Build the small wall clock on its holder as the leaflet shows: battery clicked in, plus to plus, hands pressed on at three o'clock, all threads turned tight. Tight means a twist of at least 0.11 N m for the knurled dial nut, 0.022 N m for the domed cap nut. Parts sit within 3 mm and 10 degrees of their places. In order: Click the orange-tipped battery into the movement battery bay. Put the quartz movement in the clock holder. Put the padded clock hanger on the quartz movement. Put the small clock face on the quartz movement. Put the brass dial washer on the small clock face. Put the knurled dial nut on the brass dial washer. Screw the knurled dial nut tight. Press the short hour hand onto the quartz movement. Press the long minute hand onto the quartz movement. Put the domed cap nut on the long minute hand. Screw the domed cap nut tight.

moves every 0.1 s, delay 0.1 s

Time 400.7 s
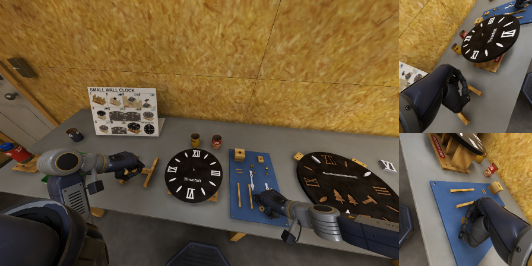C544 R568657295498600502445498584007t518531606i518561608m506544568r490540561l479540555e630553240 L438622314500600500432500426000t517460604i521449606m507456563r490457556l478458551e424631251

Rm500500497r500501497l500501498e501512488 Lt500498499i500502499m500500504r500501503l501501503
Re501513486 Lt502490495i502509494
Re501511488 Lt503484490i503515489m500500501r500501501
Rm500501498r499501499l500501499e500511489 Lt502487492i503512491m500499498r499499498l500499498
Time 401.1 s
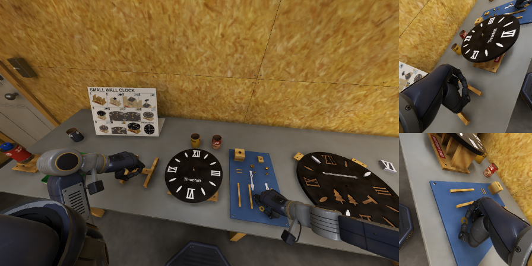C544 R568657295498600502446498584007t517531606i518562608m506544565r490541557l479540553e631556236 L438622314500600500432500426000t517460604i520449606m507456566r490458558l479459553e424631251

Rt500503498i501494497e499513486 Lt502492495i503508495m500500497
Rt500502498r500501499l500501499e499516484 Lt501496498i502504498m500500497r500499497
Rt500503498r500502499l500501499e499517481 Lt500501501i501499501m500500497r500499498l500499498
Re497520480 Lt500502501i501498501m500499499r500500499l500500499
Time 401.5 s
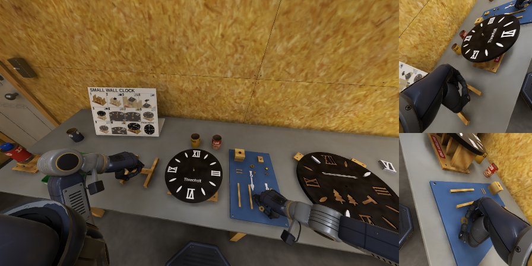C544 R568658295498600502446498584007t517531606i518562608m506545563r490541557l478541552e631562230 L438622314500600500432500426000t517459604i519449606m507456563r490457556l478458551e424631250

Rt500504498i501493497e495523479 Lm500500502r500501502l501501502
Re493527475 Lm500501504r500501503l501502503
Re491529472 Lt501493497i501507496m500501505r500501504l501502504
R500498499 Lt502486492i502513491m500500503r500500502l500501502
